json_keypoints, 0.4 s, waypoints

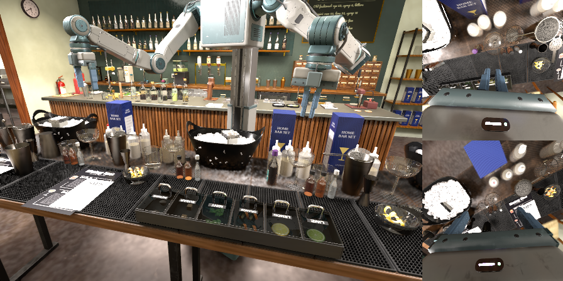R 724 -239 314, 0 0 -100, 0 100 0, 110. L 474 540 273, 1 -5 -100, -12 99 -5, 12. Camera 1122 685 407, -75 -57 -35, -61 79 1
{"right": {"points": [723.9, -238.2, 433.9, 723.8, -303.6, 314.1, 723.7, -173.6, 313.7]}, "left": {"points": [473.1, 546.1, 392.4, 472.4, 555.6, 271.8, 476.3, 524.2, 273.4]}}

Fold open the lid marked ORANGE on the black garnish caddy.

{"right": {"points": [724.7, -239.2, 433.6, 724.6, -304.4, 313.7, 724.6, -174.4, 313.5]}, "left": {"points": [632.6, 488.1, 341.0, 613.5, 494.1, 221.6, 623.6, 464.0, 222.7]}}
